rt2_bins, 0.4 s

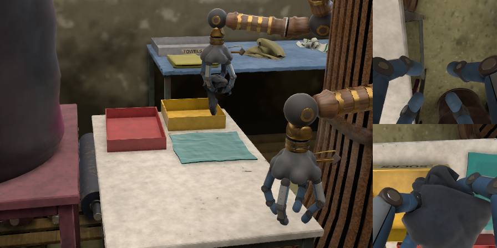R 275 -512 178, -1 1 -100, 73 69 0, 27, tips 0 -24 179, 54 0 178, 0 23 179, -23 1 179. L 306 428 111, 0 0 -100, -72 70 0, 59, tips 0 39 179, 39 0 179, 0 -39 179, -39 0 179. Base. Camera 815 1563 808, -18 -92 -35, -98 19 1

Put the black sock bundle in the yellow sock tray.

0 134 122 94 128 128 128 220 128 128 128 128 128 128 128 128 128 128 128 128 124 121 128 128 128 130 178 128 128 128 128 128 128 128 128 128 128 128 128 128 128 128
